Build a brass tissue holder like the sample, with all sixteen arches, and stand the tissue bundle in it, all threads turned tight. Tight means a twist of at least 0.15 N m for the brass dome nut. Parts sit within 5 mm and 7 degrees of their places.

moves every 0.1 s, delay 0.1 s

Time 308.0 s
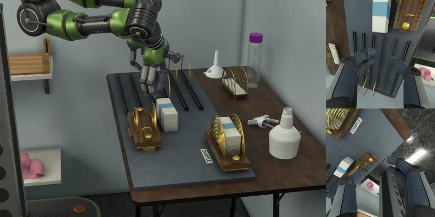C525 R493655615500600500449500414028t500477645i512522646m488522646e408607639 L486675714528596501406527480020t500519646i512482647m488482647e405605743

L496502573501500500500
L496503572501500498500
L496503572502500497500
L496503572
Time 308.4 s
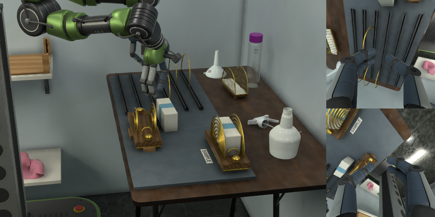C525 R494655615500600500449500414028t500477645i512522646m488522646e408607639 L484676737527596501405526481020t500519646i512482647m488482647e401606748

L496502573503501499500
L497502573503501500500
L497504572504501502500
L497509571503501506500
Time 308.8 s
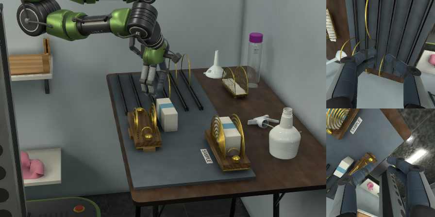C525 R493655615500600500449500414028t500477645i512522646m488522646e408607639 L483677761528596502406528482020t500519646i512482647m488482647e399606750

L498517566501501509500
L499529548500501509500
L500539529500500507500
L499541512
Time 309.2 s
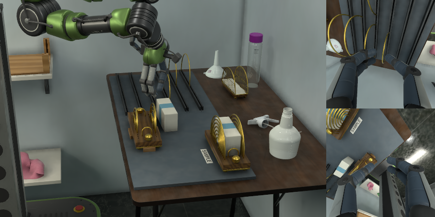C525 R493655615500600500449500414028t500477645i512522646m488522646e408607639 L481682782521598503404521483020t500519646i512482647m488482647e407605755

L499536504
L499523500
hold
L499503499500500500500
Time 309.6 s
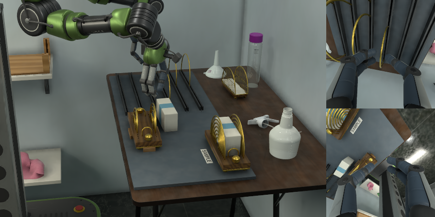C525 R494655616500600500449500414028t500477645i512522646m488522646e408607639 L481694785517598503403517483020t500519646i512482647m488482647e414603758

hold
L499500500
hold
Lt500494500i500506500m500505500
hold
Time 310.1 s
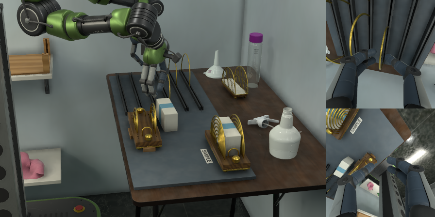C525 R493655615500600500449500414028t500477645i512522646m488522646e408607639 L481695785517599503403517483019t500519646i512482647m488482647e414603758

Lt500494500i500506500m500505500
Lt500494500i500506500m500505500
Lt500494500i500506500m500505500
Lt500494500i500506500m500505500
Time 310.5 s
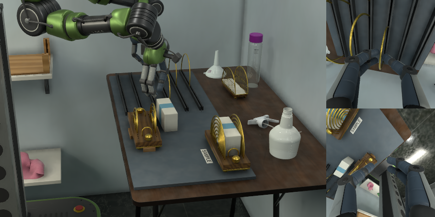C525 R493655615500600500449500414028t500477645i512522646m488522646e408607639 L481695785517598503403517483005t500511646i512490647m488488647e414603758

Lt500495500i500505500m500506500
Lt500499500i500501500m500503500
L499498500t500496498i500504498m500503498
L499495500m500502499
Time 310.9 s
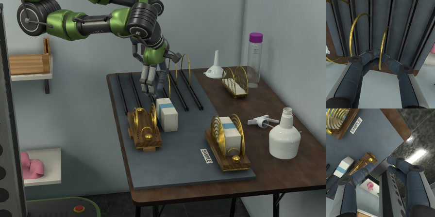C525 R493655615500600500449500414028t500477645i512522646m488522646e408607639 L481695785517598503403517483000t500506646i512494647m488494647e414603758

L499489499t500496498m500502499
L499481498i500503499
L499473494t500497499
L498467487500500498500
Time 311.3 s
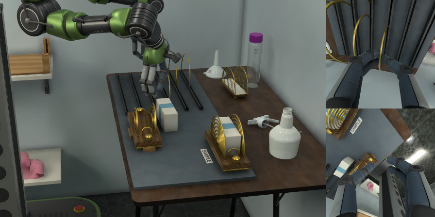C525 R493655616500600500449499414028t500477645i512522646m488522646e408607639 L481691785517598503403517483000t500505645i512495646m488494646e413603758

L497465475501500496500
L495467463502500492500
L495472451502500490500
L494479441501500490500
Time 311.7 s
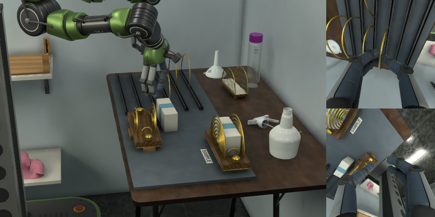C525 R493655616500600499449499414028t500477645i512522646m488522646e408607639 L481680776522597505404523484000t500505645i512496646m488494646e406605754

L494485434499499493500
L494489431498499495500
L495492430
L495493430
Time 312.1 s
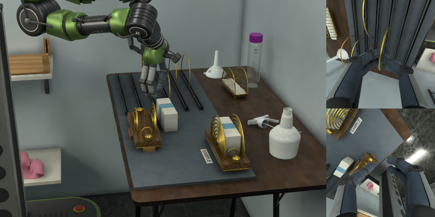C525 R493655615500600500449500414028t500477645i512522646m488522646e408607639 L480675755530595505406530483000t500505645i512496646m488494646e395607749

L495493429498500500500
L494493429498500501500
L494493429499500502500
L495493429
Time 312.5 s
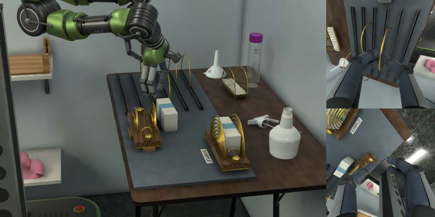C525 R494655615500600499449499414028t500477645i512522646m488522646e408607639 L479673732530595505406530482000t500505645i512496646m488494646e394607748

L495493429500501502500
L495494429
L495493428500501500500
L495493428500500499500
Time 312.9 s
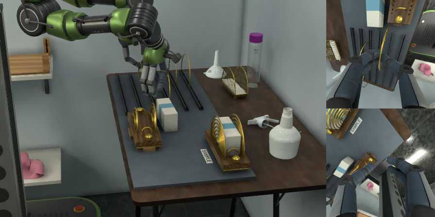C525 R493655615500600500449499414028t500477645i512522646m488522646e408607639 L478671709528596505406529483000t500505645i512496646m488494646e399606745

L494493429500500498500
L494494429500500497500
L494498432
L494504435499500497500
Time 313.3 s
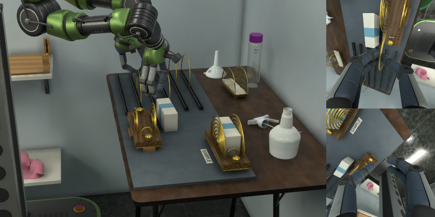C525 R493655615500600500449500414028t500477645i512522646m488522646e408607639 L478669686531595506406531483000t500505645i512496646m488494646e406604737

L495513443499500498500
L495522453499500498500
L496529466
L497532478
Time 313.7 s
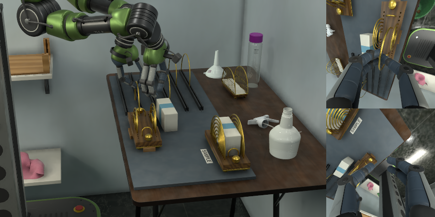C525 R493655615500600500449500414028t500477645i512522646m488522646e408607639 L477674667533594507407533483000t500505645i512496646m488494646e413601727

L498529488
L498523495
L499514499
hold
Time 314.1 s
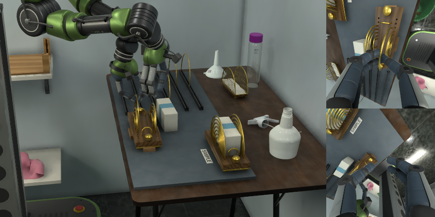C525 R494655615500600500449500414028t500477645i512522646m488522646e408607639 L477683663533594506407534483000t500505645i512496646m488494646e416598721

L499502501
hold
hold
hold
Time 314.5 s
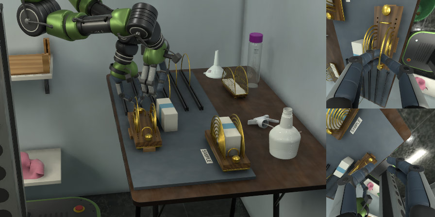C525 R493655615500600500449500414028t500477645i512522646m488522646e408607639 L477685663533594506407534483000t500505645i512496646m488494646e417598721

L498500500
hold
L497501500500499500500
L496501500
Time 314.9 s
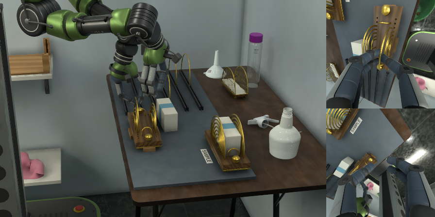C525 R493655615500600500449500414028t500477645i512522646m488522646e408607639 L476685663533594506407534483000t500505645i512496646m488494646e417598721

L496502500
L496502500500499499500
L497504500
L498506500
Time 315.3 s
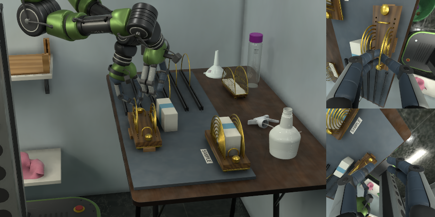C525 R493655615500600500449500414028t500477645i512522646m488522646e408607639 L476686663533594507408534482000t500505645i512496646m488494646e416598721

L498507500
L499507501
L499505501
hold
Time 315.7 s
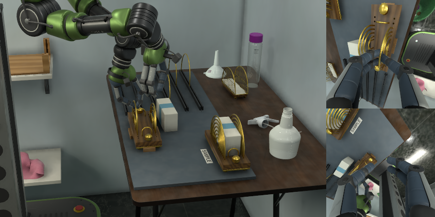C525 R493655615500600500449500414028t500477645i512522646m488522646e408607639 L475688662534594507408534482000t500505645i512496646m488494646e417598720

hold
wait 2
Lt500499499i500501499m500500499
Lt500506500i500495500m500495500
Lt500513501i500488501m500489501
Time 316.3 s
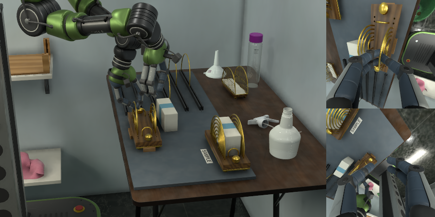C525 R493655615500600500449500414028t500477645i512522646m488522646e408607639 L475689663534594507408534482000t500505645i512495646m488494646e417598720

Lt500514501i500486501m500488501
Li500490500
Lt500505500m500495500
hold
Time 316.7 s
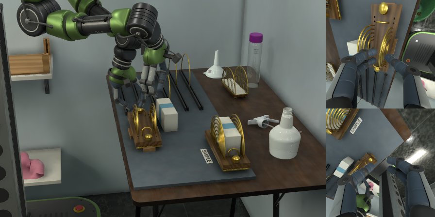C525 R493655615500600500449500414028t500477645i512522646m488522646e408607639 L475689663534594507408534482019t500519646i512483647m488483647e417598720

Li500499500
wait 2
L496491500t500499500i500501500m500501500
L493481500
L495469505500500501500
L500463513
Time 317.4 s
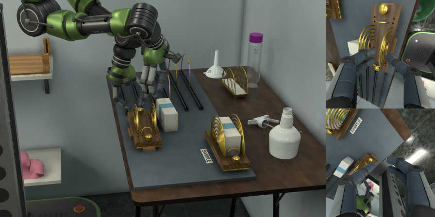C525 R494655615500600500449500414028t500477645i512522646m488522646e408607639 L475687662534594507408534482021t500519646i512482646m488482647e416598721

L510468530500500502500
L518478546500500503500
L523489558500500504500
L525495564499500504500
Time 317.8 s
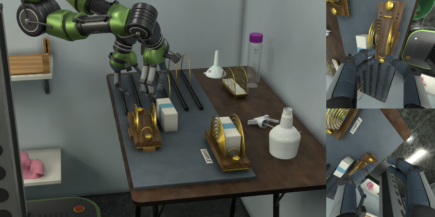C525 R493655615500600500449500414028t500477645i512522646m488522646e408607639 L477676670532595506407532482020t500519646i512482646m488482647e413601727

L526498565499501504500
L526500566500501504500
L526501565500501503500
L525501565500500503500
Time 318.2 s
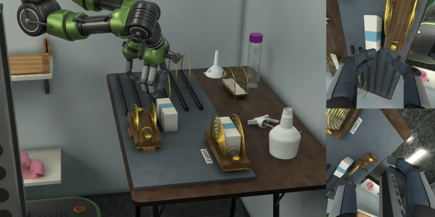C525 R494655615500600500449500414028t500477645i512522646m488522646e408607639 L485675690527596505405527482020t500519646i512482646m488482647e413603735

L525501565500500504500
L525501565500500504500
L526501565500501504500
L526502565500501504500
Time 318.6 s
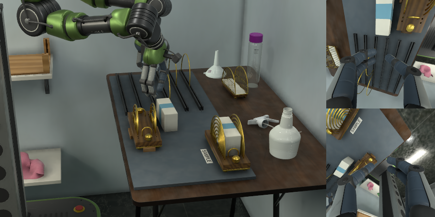C525 R493655615500600500449500414028t500477645i512522646m488522646e408607639 L493676712523597504404523482020t500519646i512482646m488482647e416602740

L526506564500501504500
L524512561500500504500
L517524546
L510534528
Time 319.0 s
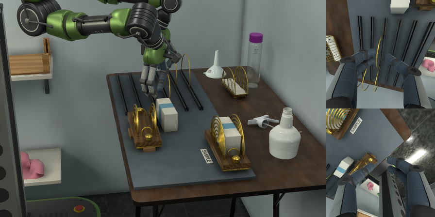C525 R493655615500600500449500414028t500477645i512522646m488522646e408607639 L501678732518598503403518483020t500519646i512482646m488482647e424600744

L503537513
L500533504
L498521501
L499511500
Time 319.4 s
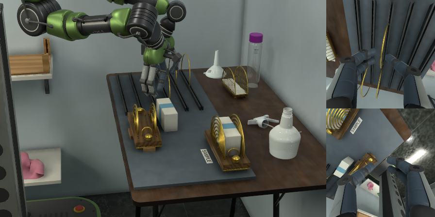C525 R494655615500600500449500414028t500477645i512522646m488522646e408607639 L503689740517599503403517483020t500519646i512482646m488482647e432596746

hold
hold
hold
hold
